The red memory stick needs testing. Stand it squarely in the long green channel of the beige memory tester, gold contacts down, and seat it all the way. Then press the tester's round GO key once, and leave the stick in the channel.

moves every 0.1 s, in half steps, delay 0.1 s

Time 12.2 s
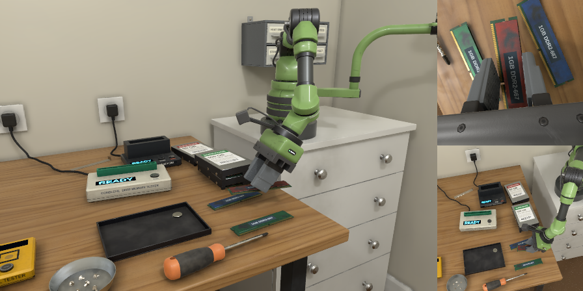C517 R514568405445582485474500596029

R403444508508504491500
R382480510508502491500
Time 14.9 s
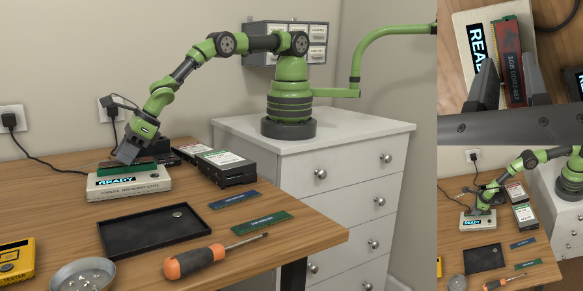C517 R437568439446582483469500595029

hold
hold
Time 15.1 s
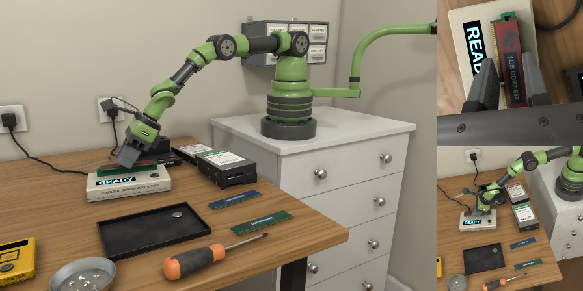C517 R437569439446582483469500595029

hold
R500504500500500500510
R500504500500500500505
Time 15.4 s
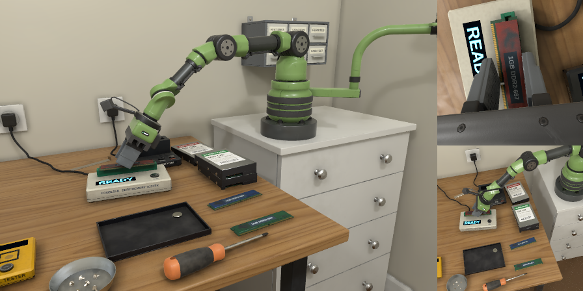C517 R437569439446582483469500595030

hold
hold
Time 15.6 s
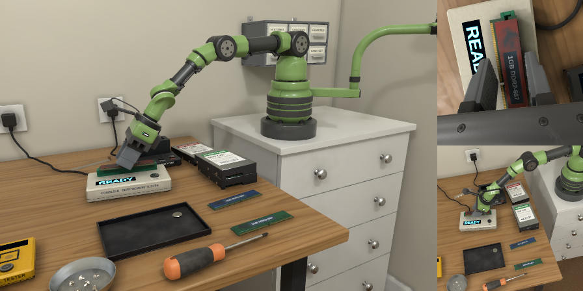C517 R437570439446582483469500595034

R500492502
R500482502
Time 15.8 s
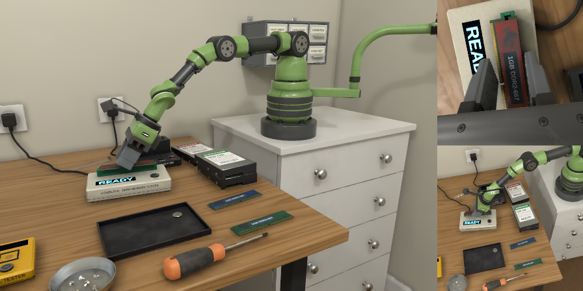C517 R437570439446582483469500595034

R497476504
R493482505
